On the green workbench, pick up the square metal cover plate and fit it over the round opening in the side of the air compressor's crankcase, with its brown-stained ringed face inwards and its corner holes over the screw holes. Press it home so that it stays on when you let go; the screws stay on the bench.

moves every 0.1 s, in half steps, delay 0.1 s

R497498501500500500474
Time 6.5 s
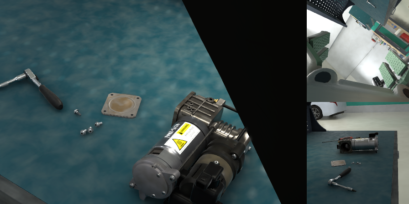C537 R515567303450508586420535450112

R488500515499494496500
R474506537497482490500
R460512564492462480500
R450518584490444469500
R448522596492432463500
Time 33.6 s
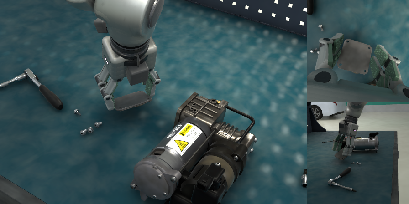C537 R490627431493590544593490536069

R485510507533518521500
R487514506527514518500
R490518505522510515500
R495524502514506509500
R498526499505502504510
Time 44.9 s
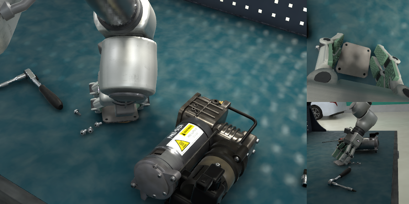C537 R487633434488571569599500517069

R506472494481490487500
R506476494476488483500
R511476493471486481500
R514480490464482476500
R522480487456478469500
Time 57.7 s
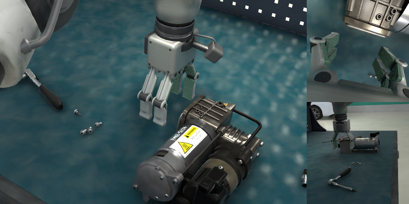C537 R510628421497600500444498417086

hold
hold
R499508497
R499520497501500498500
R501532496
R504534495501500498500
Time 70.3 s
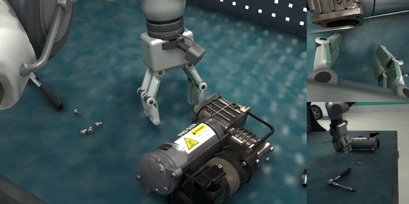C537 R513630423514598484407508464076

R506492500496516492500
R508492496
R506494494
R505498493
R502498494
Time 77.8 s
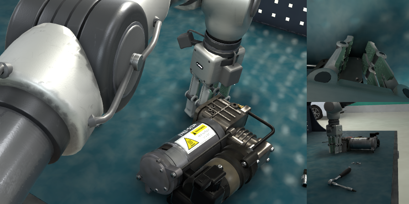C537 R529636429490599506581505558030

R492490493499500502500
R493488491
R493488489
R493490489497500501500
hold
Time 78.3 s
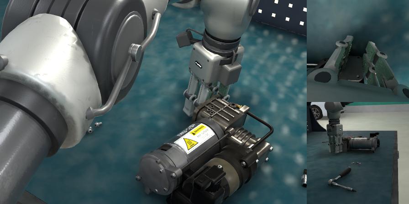C537 R528635429490599507581504558032

hold
R499498496
R503498499497502501518
R496496505
R488496509500498500540
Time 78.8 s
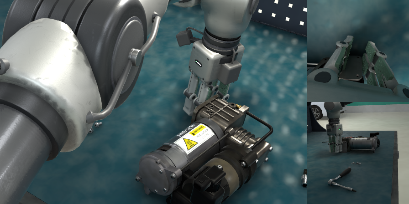C537 R528635429489599505581506558030

R479498499499486496540
R476502483498476493540
R474504471497470490540
R478504473500470489526
R483500481500480494500
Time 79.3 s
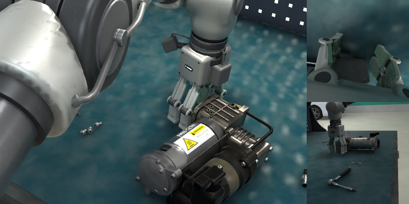C537 R523636426494600503571503571070

R493496491499492497500
R502496494
R505496493
R507496492
R505496493
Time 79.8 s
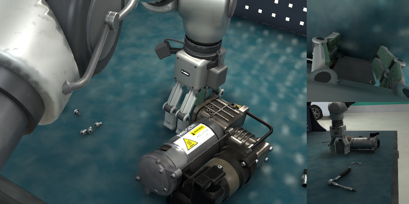C537 R522637424496600502566501575082

hold
hold
hold
hold
hold
R497496497499496497497
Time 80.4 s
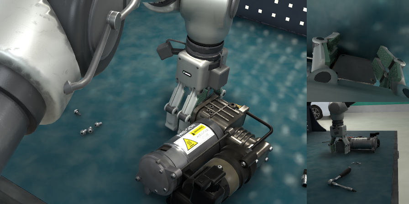C537 R523637424496600502566501575082

R496496499496490494500
R494496500496490494496
R494498498496492494500
R497496497499494497500
hold
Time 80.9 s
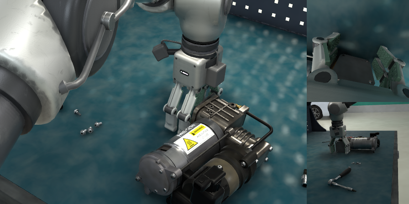C537 R522637424499600499562501579078

hold
R501496498500500500488
hold
hold
hold
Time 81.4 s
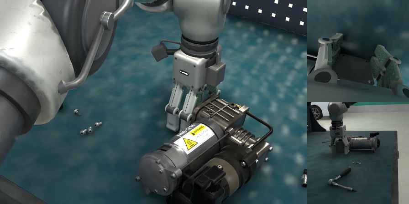C537 R522637424499600499561501580071

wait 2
R493494495500502500500
R488492491502502501500
R482492485503504503500
R480492478503506503500
R477494475504508506500
R480494473504508506500
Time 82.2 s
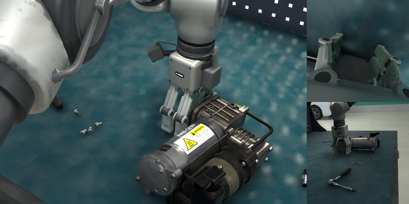C537 R519636421498600500563501578071

R489496479
R497498486
R500498494500502500500
hold
hold
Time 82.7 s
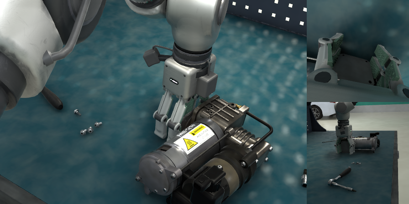C537 R517636417495600502566501575071

R499498497
hold
hold
hold
hold
R499498496500500500510
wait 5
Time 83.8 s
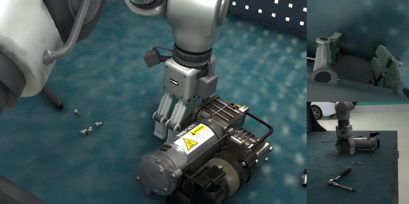C537 R517637417495600502566501575081

R498496499
R492494504
R486492508503500499500
R484492503508498490500
R486492493516496480479
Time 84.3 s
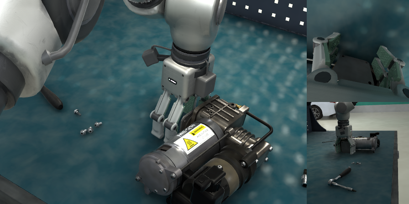C537 R516636418495600503566501575081

R484492486522496474500
R485490482525496473467
R483490483523496472500
R485490484522496476500
R487492489517498483500
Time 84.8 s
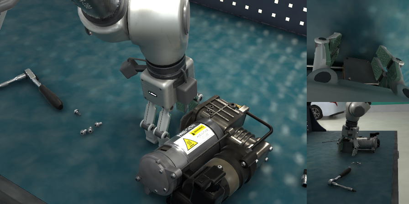C537 R513635415516597520562475575070

R493494491510498489500
R499496491506498494500
R503498491
R505498493
hold
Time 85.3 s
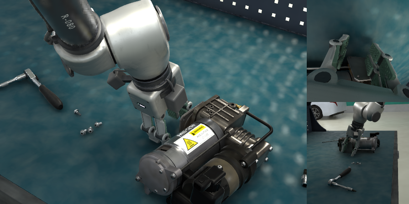C537 R512635413524593528557463573048

hold
hold
R501498498
hold
hold
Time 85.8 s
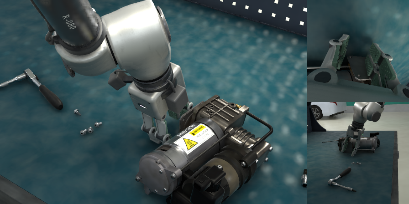C537 R512635413524593528558463573048

hold
hold
hold
R501500498
hold
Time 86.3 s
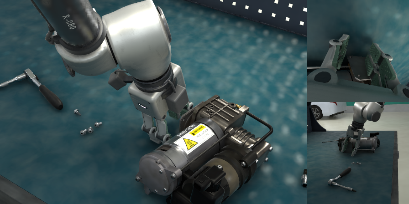C537 R512635413524593528558463573048

R499496497500500500500
hold
hold
hold
hold
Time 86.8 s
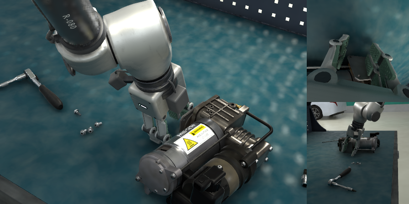C537 R512635413524593528558463573048

hold
hold
R508496501493500502500
R508498503489498507500
R504500501491498507500
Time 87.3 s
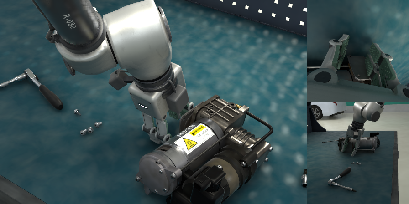C537 R513635413523593527558464573048

R501498498
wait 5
R501496498
hold
hold
hold
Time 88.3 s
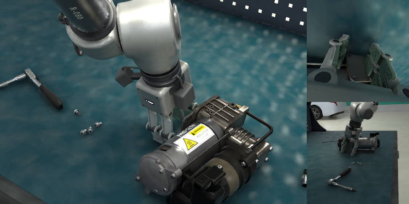C537 R514635413520595523558469575048

hold
hold
hold
hold
R501496496
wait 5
R501496498
R503496499
R504496501
R504494501
R504494501
R504494501
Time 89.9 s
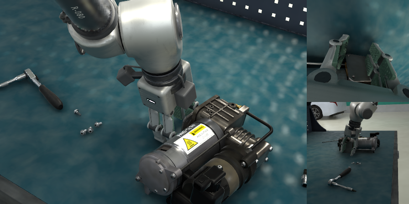C537 R514635414520595523558469575048

hold
hold
hold
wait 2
R503500499497500503500
R502502501494500506500
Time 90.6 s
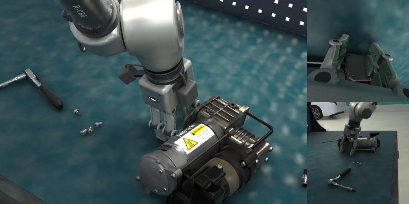C537 R515635414520595523558469576048

R502504501494502506500
R502502501494502506500
R503500499497500503500
R503498497
hold
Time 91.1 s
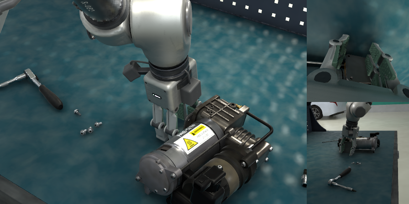C537 R515636415515597519559476577048

hold
hold
hold
hold
R501498496
R501500496
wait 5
R503498497
R503496497
R505496498
R504494499
R506494500
R506492500
